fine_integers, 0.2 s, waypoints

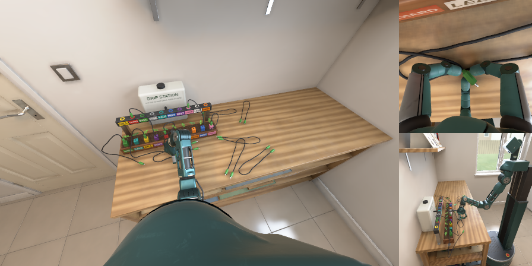R 527 23 1, 0 0 -100, -62 -79 0, 18, tips 0 -18 135, 16 9 136, -14 8 136. Base. Camera 104 -19 708, 62 -15 -77, -24 -97 0
52733,2313,137,29671,-10280,-30,1809,0,-1758,13545,1599,923,13587,-1385,800,13568,0,0,0

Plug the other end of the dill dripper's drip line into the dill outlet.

52757,2332,87,29672,-10280,-38,2861,0,-2378,13767,1769,1035,13650,-2012,1134,13661,-11,0,2
